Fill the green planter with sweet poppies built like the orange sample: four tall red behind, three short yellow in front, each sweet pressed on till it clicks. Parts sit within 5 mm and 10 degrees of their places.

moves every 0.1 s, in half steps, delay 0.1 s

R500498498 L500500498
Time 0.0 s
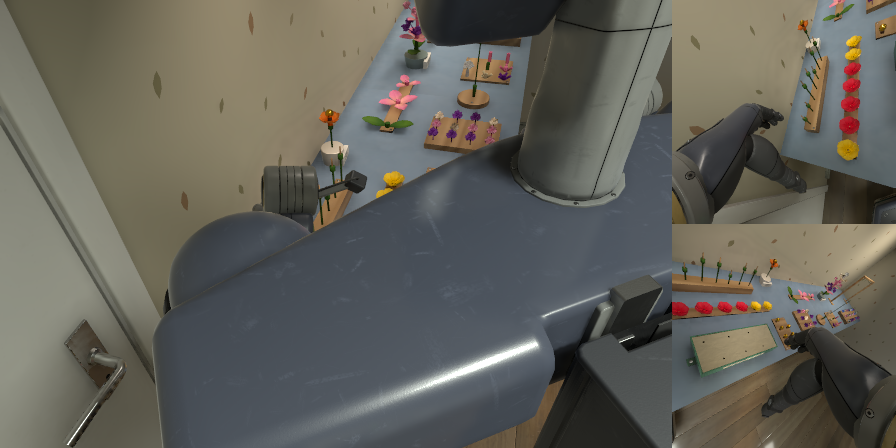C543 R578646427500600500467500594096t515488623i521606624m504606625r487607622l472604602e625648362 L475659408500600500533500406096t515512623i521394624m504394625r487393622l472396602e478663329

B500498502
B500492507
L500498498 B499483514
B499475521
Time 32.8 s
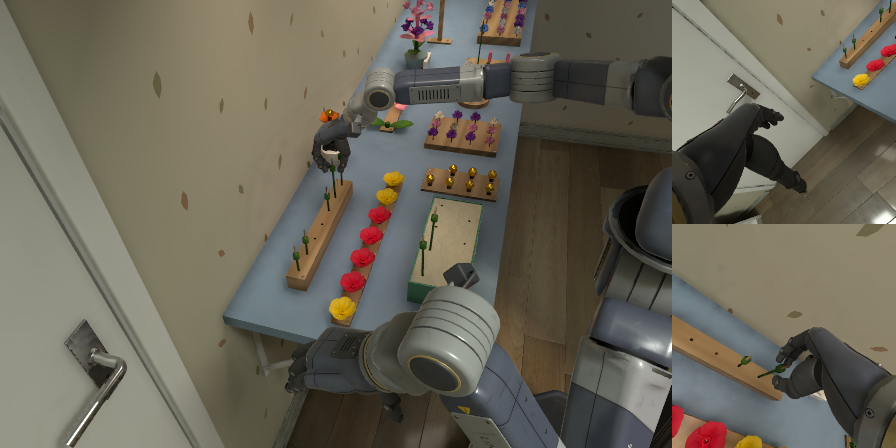C543 R489686498500600500405500532019t515529625i523564625m506564625r490541566l479539559e593629484 L497644331500600500583500445096t515512623i521394624m504394625r487393622l472396602e551657291

Rt500506500
Ri500496500m500496500
Rt500503500i500496500m500496500
Rt500499500i500498500m500496500
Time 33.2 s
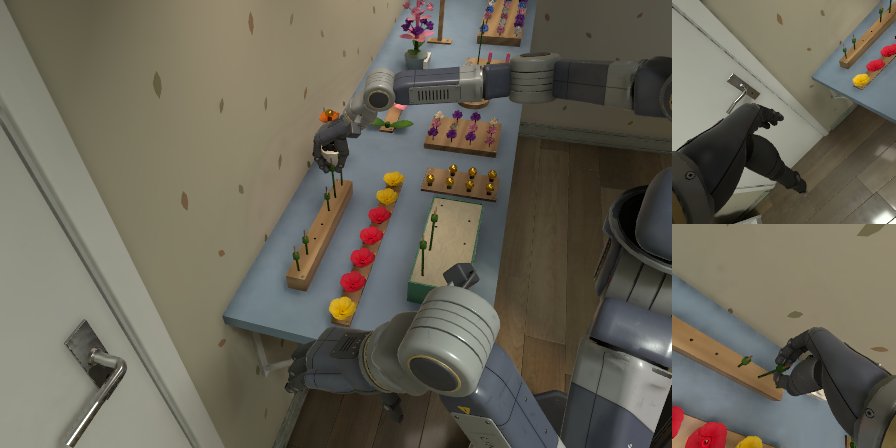C543 R489686498500600500405500532010t515535624i524560625m506559625r490541566l479539559e592629484 L497644331500600500583500445096t515512623i521394624m504394625r487393622l472396602e551657291

Rt500501500m500501500
Rt500502499m500501500
Rt500503499r500500499l500500499
hold
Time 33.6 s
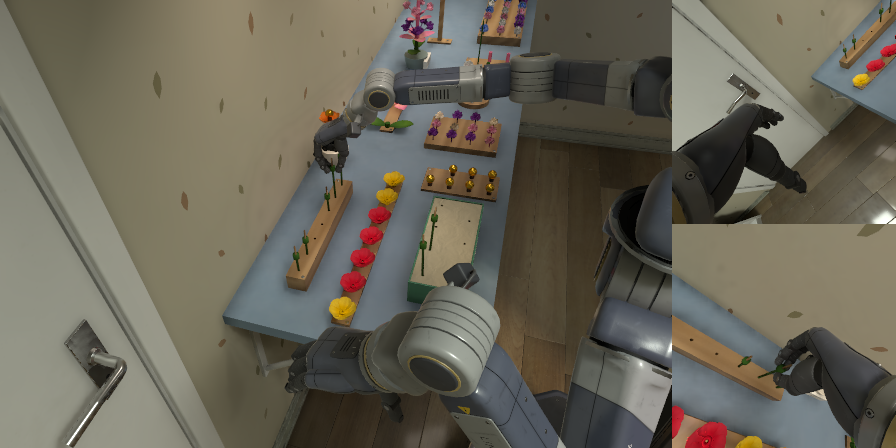C543 R489686498500600500405500532009t515534625i524559625m506558625r490541566l479539559e592629484 L497644331500600500583500445096t515512623i521394624m504394625r487393622l472396602e551657291

hold
R504480499
R504460499
R502444502
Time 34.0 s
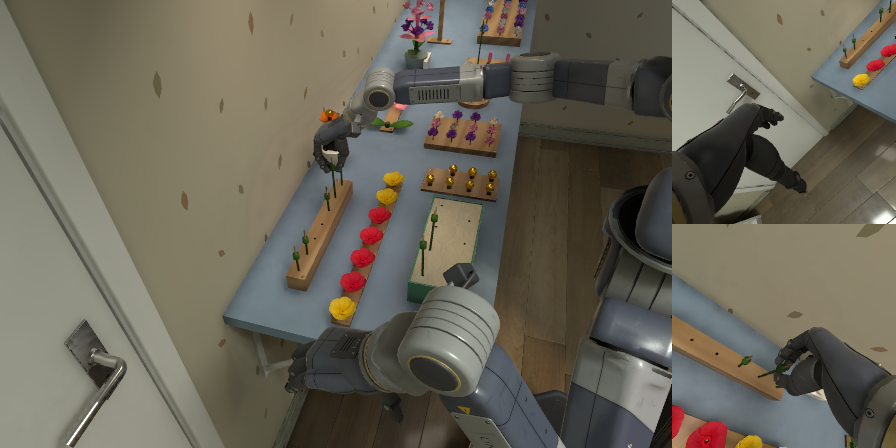C543 R489685498500600500405500532008t515535624i524559625m506559625r490541565l478539559e593628484 L497644331500600500583500445096t515512623i521394624m504394625r487393622l472396602e551657291

R506438497
R521446489e517474520
R539458478
R563468462
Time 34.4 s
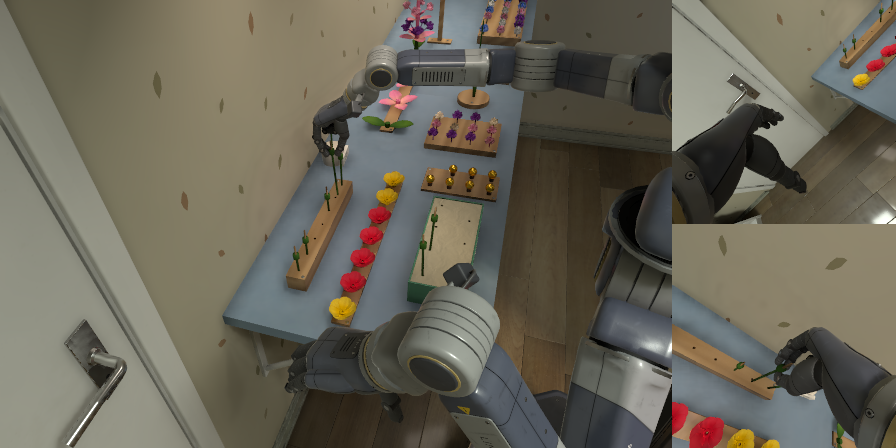C543 R491673497500600500405500532008t515535624i524559625m506559625r490541565l478539559e595623487 L497644331500600500583500445096t515512623i521394624m504394625r487393622l472396602e551657291

R583476449m500499500
R592484443e570502534
R594488441e569502528
R592492439e560506519
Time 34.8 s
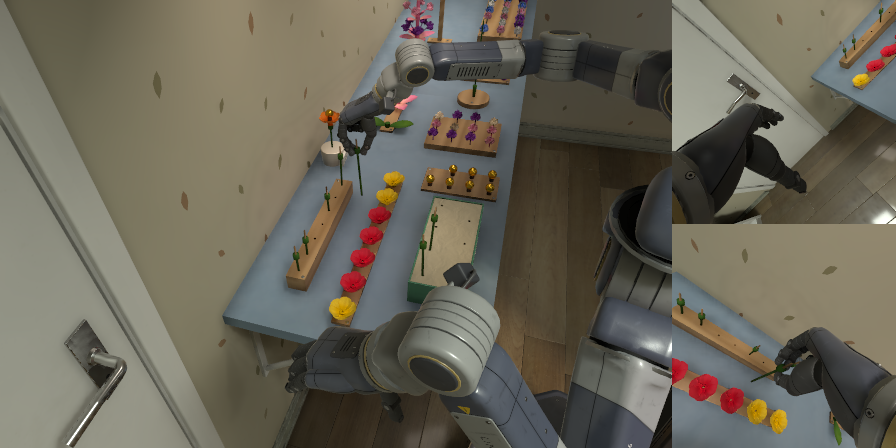C543 R507667486499600500405499532008t515535624i524559625m506558625r490541565l478539559e609623495 L497644331500600500583500445096t515512623i521394624m504394625r487393622l472396602e551657291

R592496439e559508515
R592500441e558512511
R592504441e554514506
R588508444e549514502
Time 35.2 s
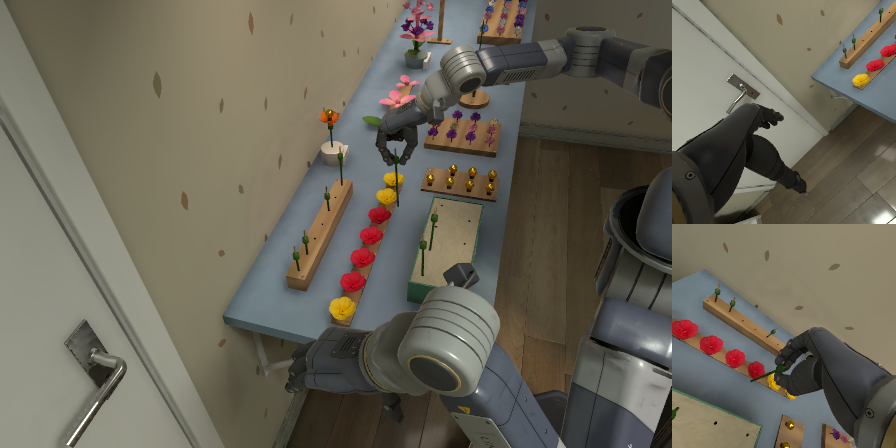C543 R527666473499600500405499533008t515535624i524559625m506558625r490541565l478539559e623625499 L497644331500600500583500445096t515512623i521394624m504394625r487393622l472396602e551657291

R581510449e545514501
R561510460
R538508474
R520506487
